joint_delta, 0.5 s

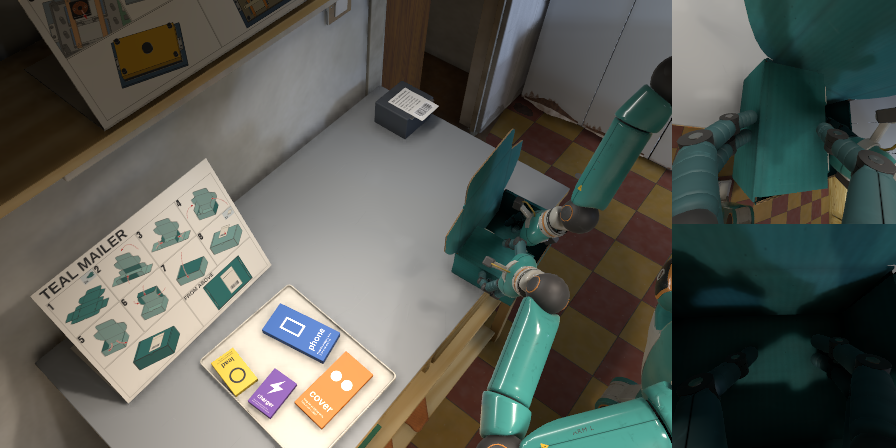R joints 133 24 -133 112 59 -45 -143, 493 -41 862, 54 -4 -84, 5 -100 8, 58, tips 0 -38 145, 12 37 146, -12 38 147. L joints 52 58 -42 135 -138 66 4, 457 82 931, 57 -47 -68, 4 -80 59, 68, tips 0 45 146, 12 -37 147, -12 -43 146. Torso joints 457. Base. Camera 249 835 2008, 40 -45 -80, -76 -65 -1

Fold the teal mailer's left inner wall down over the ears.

R492492496490507502495512t500490501i500500500m500505501 L625406385449447712482482t500495499i500502499m500506500 T499 B500500500
